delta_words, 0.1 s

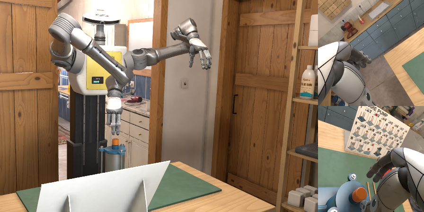R -177 361 1486, -1 100 0, 6 0 -100, 49, tips 14 20 134, 26 85 135, 6 85 135, -10 43 71. L 201 72 1780, 0 100 0, -56 0 83, 104, tips 9 10 133, 25 -112 135, 7 -113 135, -11 -113 131. Base. Camera 626, 1 16 99, 100 -4 0

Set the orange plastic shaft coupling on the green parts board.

R right 0 ccw 1 close 3t500500501i500496500m500496500r500500500 L right 0 tipaway 0 B500500500
